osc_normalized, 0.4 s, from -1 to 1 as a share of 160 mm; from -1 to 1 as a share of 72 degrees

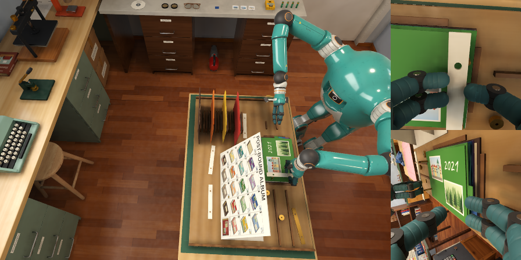R 509 31 896, 32 80 -51, -21 -46 -86, 20, tips 0 -19 146, 12 18 147, -12 18 147. L 595 308 866, 0 0 -100, 37 93 0, 14, tips 0 17 129, 12 -14 130, -12 -14 130. Base. Camera 1150 496 2002, -16 -45 -88, -94 34 0

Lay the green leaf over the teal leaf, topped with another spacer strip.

[0.000, 0.000, 0.000, 0.000, 0.000, 0.000, 0.68, 0.000, 0.000, 0.000, 0.000, 0.000, 0.000, 0.000, 0.000, 0.000, 0.022, 0.057, -0.048, 0.000, 0.000, 0.000, 1.00, 0.000, 0.000, 0.000, 0.000, 0.000, 0.000, 0.000, 0.000, 0.000, 0.000, 0.000, 0.000]
